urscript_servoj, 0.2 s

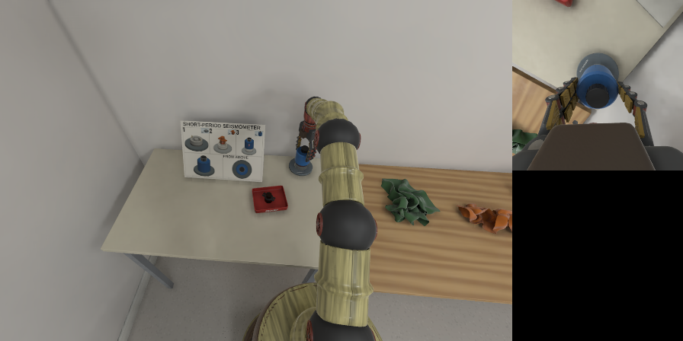R joints 21 55 14 49 0 62 -129, 776 -289 122, 0 0 -100, 95 30 0, 79. Torso joints 305. Base. Camera 57 166 943, 62 -17 -76, -27 -96 0
servoj([0.3714, 0.9548, 0.2444, 0.8484, 0.0013, 1.0878, -2.2449])
rq_move(103)
set_torso([0.305])
set_base([0.000, 0.000, 0.0000])

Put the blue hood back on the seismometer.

servoj([0.3703, 0.9680, 0.2486, 0.8443, 0.0011, 1.0742, -2.2438])
rq_move(119)
